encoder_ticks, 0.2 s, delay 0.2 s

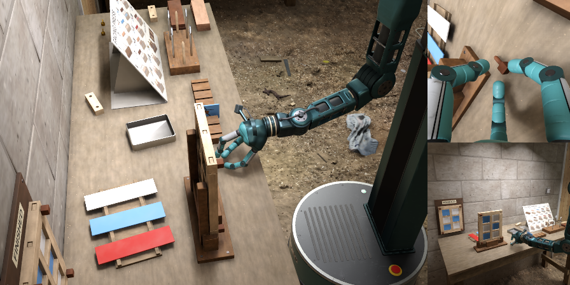R joints -19 -4 87 -108 -15 -70, 549 109 836, 74 7 -67, -67 -6 -74, 30, tips 0 -23 152, 20 12 153, -20 12 153. Torso joints 713. Base. Camera 662 1165 1926, -6 -72 -70, -100 9 -2
1827,2002,3038,815,1876,1250,30,0,-23,152,20,12,153,-20,12,153,713,0,0,2048

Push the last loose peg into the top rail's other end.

1836,2035,2970,674,1873,1392,31,0,-23,153,21,12,153,-20,12,153,713,0,0,2048
